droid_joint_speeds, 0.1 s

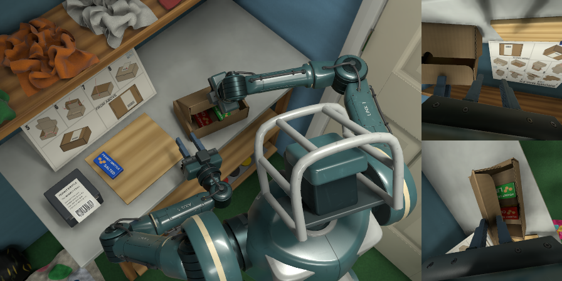R joints 89 19 -94 95 60 -78 -12, 539 -20 141, 48 3 -88, -88 -4 -48, 21. L joints 39 34 -88 122 -45 -93 81, 452 111 109, 99 11 -8, -9 98 18, 36. Torso joints 340. Base. Camera -180 341 1360, 42 -21 -88, -39 -92 3

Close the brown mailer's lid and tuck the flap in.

[-0.15, 0.13, -0.32, 0.55, -1.08, 0.05, 0.73, 0.83, 0.03, 0.86, -0.35, 0.58, -0.15, -0.12, -0.79, 0.67, -0.013, 0.000, 0.000, 0.00]
